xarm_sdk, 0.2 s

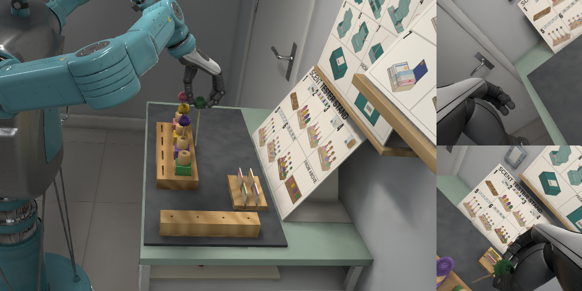R 508 -109 256, 0 -1 -100, 100 8 0, 28, tips 15 25 125, 20 68 125, 4 68 126. L 423 372 213, -1 0 -100, -99 -17 1, 50, tips 15 -14 124, 24 -79 125, 6 -79 125. Base. Camera 376 -1062 715, 17 84 -52, 98 -12 13
right.set_servo_cartesian([508.1, -109.3, 255.7, -179.8, 0.3, 94.3])
right.set_gripper_position(245)
right.move_thumb(15.3, 25.4, 125.3)
right.move_index(20.3, 68.2, 125.3)
right.move_middle(3.7, 68.0, 125.8)
left.set_servo_cartesian([423.4, 371.7, 212.6, 179.6, 0.1, -80.1])
left.set_gripper_position(442)
left.move_thumb(15.5, -14.3, 124.4)
left.move_index(23.8, -79.4, 125.3)
left.move_middle(5.9, -79.0, 125.5)
base.move(0.0, 0.0, 0.0)

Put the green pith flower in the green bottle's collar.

right.set_servo_cartesian([496.3, -110.1, 250.7, -179.3, 1.1, 94.3])
right.set_gripper_position(113)
right.move_thumb(15.4, 29.5, 124.7)
right.move_index(20.1, 65.8, 124.7)
right.move_middle(3.9, 66.5, 125.4)
left.set_servo_cartesian([423.3, 372.1, 212.6, 179.6, 0.1, -80.1])
left.set_gripper_position(441)
left.move_thumb(15.6, -14.1, 124.3)
left.move_index(23.9, -79.6, 125.3)
left.move_middle(5.8, -78.5, 125.4)
